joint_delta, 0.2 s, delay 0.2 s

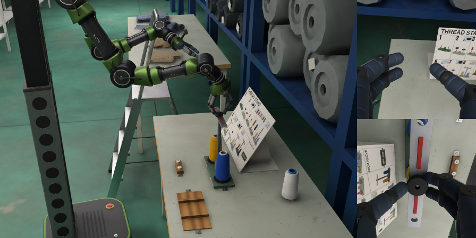R joints 19 22 81 13 -65 160, 643 -392 1055, 0 0 -100, -100 1 0, 22, tips 0 -20 145, 12 19 147, -12 19 146. L joints 0 12 98 54 -73 57, 696 114 1164, 80 -18 -57, -22 -98 1, 36, tips 0 27 146, 12 -26 146, -12 -26 147. Torso joints 830. Base. Camera 44 -1885 1802, 24 87 -44, 96 -27 -2

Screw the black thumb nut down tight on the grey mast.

R540560409733320044506t500497500i500504500m500503500 L500501499500500500501t500500500i500500500m500500500 B500500500
